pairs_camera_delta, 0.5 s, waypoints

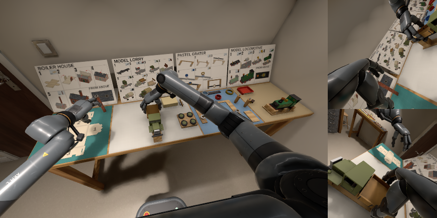R -69 3 696, 0 67 74, -98 15 -14, 69, tips 17 3 124, 27 89 125, 6 89 125, -14 43 56. L -357 17 590, -15 20 97, -35 91 -24, 73, tips 17 -2 123, 28 -92 125, 6 -92 125, -13 -40 67. Base. Camera 609, 0 -67 -74

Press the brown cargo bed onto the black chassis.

R: position x=+0 y=+13 z=+14 rotation rx=+0.1 ry=-0.1 rz=-0.4 grip=-15 thumb thumb_x=+3 thumb_y=+46 thumb_z=-9 index index_x=-2 index_y=-24 index_z=-2 middle middle_x=+0 middle_y=-22 middle_z=-4 ring ring_x=+0 ring_y=-1 ring_z=+0 | L: position x=-1 y=+0 z=+2 rotation rx=-0.1 ry=+0.0 rz=+0.0 grip=+1 thumb thumb_x=-1 thumb_y=+1 thumb_z=+0 index index_x=+0 index_y=+0 index_z=+0 middle middle_x=+0 middle_y=+0 middle_z=+0 ring ring_x=+0 ring_y=+0 ring_z=+0 | base forward=+0 left=+0 turn_left=+0.0
